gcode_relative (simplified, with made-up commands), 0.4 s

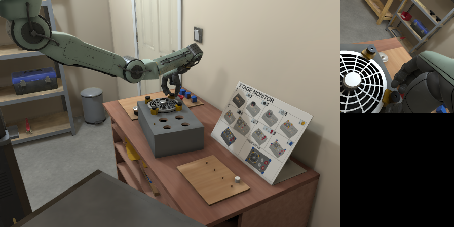R 721 136 162, 0 0 -100, -31 95 0, 33, tips 19 30 149, 31 83 150, 8 82 150, -13 48 79. Base. Camera -69 -1046 747, 49 75 -45, 83 -56 -2

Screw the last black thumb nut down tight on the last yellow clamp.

G91 G1 X0.0 Y0.0 Z0.0 A0.0 B0.0 C0.0 S27.3
M100 (thumb) 0.3 4.1 0.0
M100 (index) 0.0 -4.5 0.0
M100 (middle) 0.0 -2.5 0.0
